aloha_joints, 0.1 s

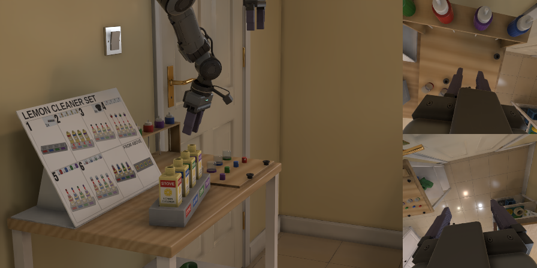R joints -38 111 22 127 -66 3 138, 348 -394 410, 0 0 -100, 0 -100 0, 94. L joints 53 33 -108 98 -38 -50 136, 367 136 116, 30 -1 -95, -2 -100 0, 34. Torso joints 760. Base. Camera -476 1834 505, 42 -88 -21, -90 -43 -1
[0.917, 0.584, -1.887, 1.713, -0.667, -0.865, 2.381, 0.36, -0.663, 1.939, 0.387, 2.209, -1.156, 0.052, 2.409, 1.00, 0.760, 0.000, 0.000, 0.000]

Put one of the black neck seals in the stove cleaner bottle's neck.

[0.913, 0.441, -1.929, 1.568, -0.576, -0.867, 2.324, 0.36, -0.658, 1.936, 0.386, 2.211, -1.159, 0.054, 2.408, 1.00, 0.759, 0.000, 0.000, 0.000]
